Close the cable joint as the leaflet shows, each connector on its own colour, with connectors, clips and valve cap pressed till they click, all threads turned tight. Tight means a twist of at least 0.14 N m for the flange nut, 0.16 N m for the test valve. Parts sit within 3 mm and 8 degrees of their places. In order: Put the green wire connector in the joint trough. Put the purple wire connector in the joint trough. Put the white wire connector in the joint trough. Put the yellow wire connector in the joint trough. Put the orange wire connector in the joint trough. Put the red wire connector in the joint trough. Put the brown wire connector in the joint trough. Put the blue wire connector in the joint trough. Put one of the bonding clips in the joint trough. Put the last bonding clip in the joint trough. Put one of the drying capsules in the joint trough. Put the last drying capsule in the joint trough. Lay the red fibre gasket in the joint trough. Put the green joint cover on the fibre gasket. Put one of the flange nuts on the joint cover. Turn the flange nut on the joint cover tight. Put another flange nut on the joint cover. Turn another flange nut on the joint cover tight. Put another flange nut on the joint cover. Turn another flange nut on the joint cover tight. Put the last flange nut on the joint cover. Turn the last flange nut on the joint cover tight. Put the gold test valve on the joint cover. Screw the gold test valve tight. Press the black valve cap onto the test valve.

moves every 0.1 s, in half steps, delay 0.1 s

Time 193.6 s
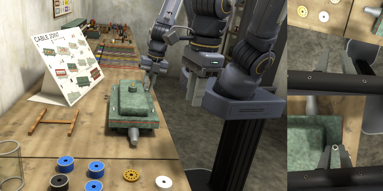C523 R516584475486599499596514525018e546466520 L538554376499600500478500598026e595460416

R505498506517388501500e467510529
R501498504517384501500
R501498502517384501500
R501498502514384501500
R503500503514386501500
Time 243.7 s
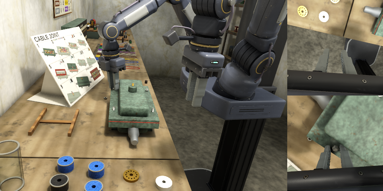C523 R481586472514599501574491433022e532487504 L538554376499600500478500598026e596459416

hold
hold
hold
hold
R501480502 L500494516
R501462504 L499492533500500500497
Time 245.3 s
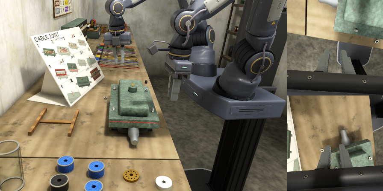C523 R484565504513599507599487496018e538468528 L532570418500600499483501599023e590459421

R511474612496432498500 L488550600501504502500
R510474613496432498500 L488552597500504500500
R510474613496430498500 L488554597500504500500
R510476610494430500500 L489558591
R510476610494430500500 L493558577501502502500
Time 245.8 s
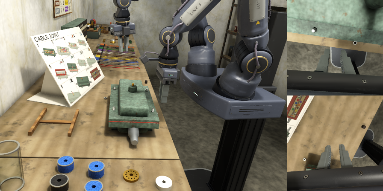C523 R486558534508599510582488556018e545461550 L528584444500600499487501599023e571462429

R511476612494430500500 L494556563
R510478610494430500500 L497546539501502502500
R509480606492432499500 L500532518
R511482609492430499500 L500518506
R512486606493432501500
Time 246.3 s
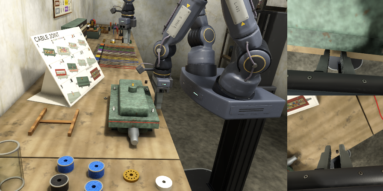C523 R488553563503600506533493594018e555458568 L526598458500600499488501599023e556468441

R510492594494436502500
R508498583494444502500
R507508557496462501500
R506512534497476500500
R503510513
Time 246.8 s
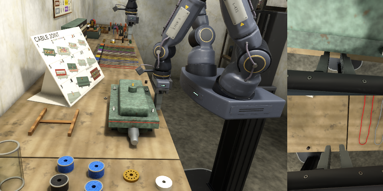C523 R490552586500600500483500599018e559459575 L526598458499600500488500599023e555469441

hold
hold
hold
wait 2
R505498496 L503500497
hold
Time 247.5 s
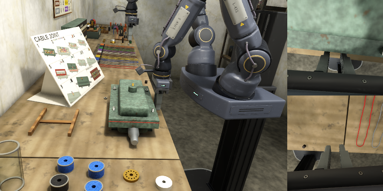C523 R490554588500600500478500598018e558459575 L526598458499600500488500599023e555469441

hold
hold
R502498499 L502486499
L502472499500498500500
L502456499500490500500
L503448500502484499500
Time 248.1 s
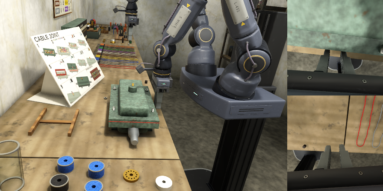C523 R490554588500600500478500598018e559459575 L526596458500600500487500599023e557467440

L502448499502478499500
L503456497500474500500
L503470497500474500500
L503482497500478500500
L502498499500486500500
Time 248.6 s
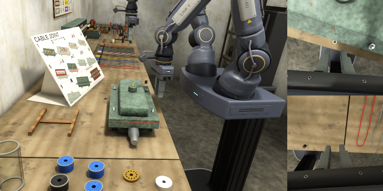C523 R490554588500600500478500598018e559459575 L526584458500600500468500595023e567462438

L502508499500492500500
L502508499500496500500
hold
hold
L503514500500516500500
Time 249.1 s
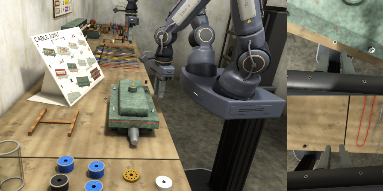C523 R490554588500600500478500598018e559459575 L526585458500600500461500592023e567462438

L503528500500530500500
L503540497500538500500
L502544499500536500500
L502548499500524500500
L502546499
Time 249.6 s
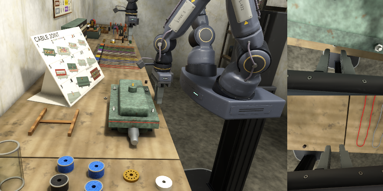C523 R490554588500600500478500598018e559459575 L526593458500600500484500599023e560466439

L503544497
L503538500
L502528499
L502518499
hold
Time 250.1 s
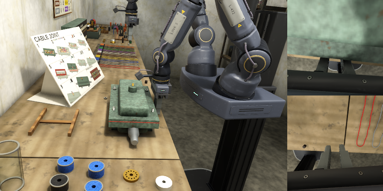C523 R490554588500600500478500598018e559459575 L526604458501600500488500599023e551472442

hold
hold
L503500500500500500484
hold
hold
L502498499
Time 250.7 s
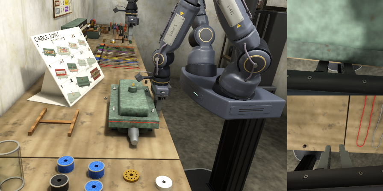C523 R490554588500600500478500598018e559459575 L526605458501600500488500599023e550473443

hold
hold
hold
hold
L503486500
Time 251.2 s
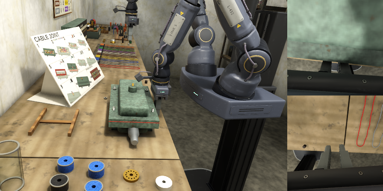C523 R490554588500600500478500598018e559459575 L526605458500600500488500599012e550473443

L504474507501498502500
L509470529500490500500
L514476554500482500500
L514484578500474500500
L508490596500468500500
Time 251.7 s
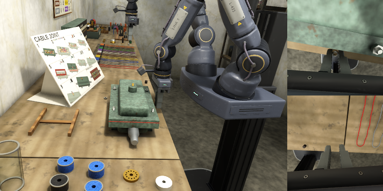C523 R490553588500600500478500598018e559459575 L528599466500600500479500598012e554469446

L501494602500466500500
L494498600500466500500
L484504598501466502500
L476508589501470502500
L474514575503474500500
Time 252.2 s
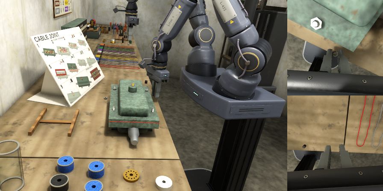C523 R490554588500600500478500598018e559459575 L526599492500600499450501587012e555470467

R503498497 L479518555502480499500
L486524530501488502500
L496524511501496502511
L500514500
L502504499
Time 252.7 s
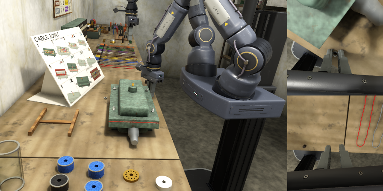C523 R490554588500600500478500598018e559459575 L522604502500600500440500580012e552477478

hold
hold
hold
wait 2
L502486499500496500500
L502472499500488500500
